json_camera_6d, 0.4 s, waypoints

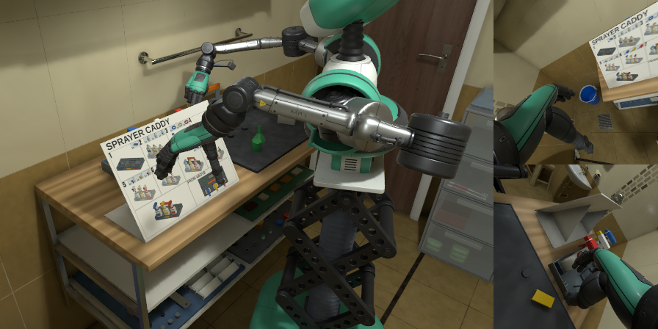R -188 -216 1580, -20 83 53, -18 50 -85, 49, tips 15 15 124, 23 79 125, 7 79 125, -10 40 66, -21 39 59. L -112 20 852, -4 86 52, 96 17 -21, 96, tips 15 12 123, 21 -106 124, 4 -106 125, -12 -107 122, -28 -104 102. Base. Camera 797, 4 -85 -52
{"right": {"position": [-0.188, -0.216, 1.580], "rotation": [0.963, 0.263, -0.054, -0.183, 0.496, -0.849], "gripper": 0.049, "thumb": [0.015, 0.015, 0.124], "index": [0.023, 0.079, 0.125], "middle": [0.007, 0.079, 0.125], "ring": [-0.010, 0.040, 0.066], "little": [-0.021, 0.039, 0.059]}, "left": {"position": [-0.112, 0.020, 0.852], "rotation": [0.266, -0.489, 0.831, 0.963, 0.166, -0.210], "gripper": 0.096, "thumb": [0.015, 0.012, 0.123], "index": [0.021, -0.106, 0.124], "middle": [0.004, -0.106, 0.125], "ring": [-0.012, -0.107, 0.122], "little": [-0.028, -0.104, 0.102]}, "base": [0.000, 0.000, 0.000]}

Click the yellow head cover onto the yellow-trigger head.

{"right": {"position": [-0.208, -0.166, 1.651], "rotation": [0.964, 0.259, -0.052, -0.181, 0.501, -0.846], "gripper": 0.050, "thumb": [0.015, 0.015, 0.124], "index": [0.024, 0.079, 0.125], "middle": [0.006, 0.079, 0.125], "ring": [-0.010, 0.040, 0.066], "little": [-0.022, 0.039, 0.059]}, "left": {"position": [-0.112, 0.020, 0.851], "rotation": [0.262, -0.491, 0.831, 0.964, 0.169, -0.204], "gripper": 0.096, "thumb": [0.015, 0.012, 0.123], "index": [0.021, -0.106, 0.124], "middle": [0.004, -0.106, 0.125], "ring": [-0.012, -0.107, 0.122], "little": [-0.028, -0.104, 0.102]}, "base": [0.000, 0.000, 0.000]}
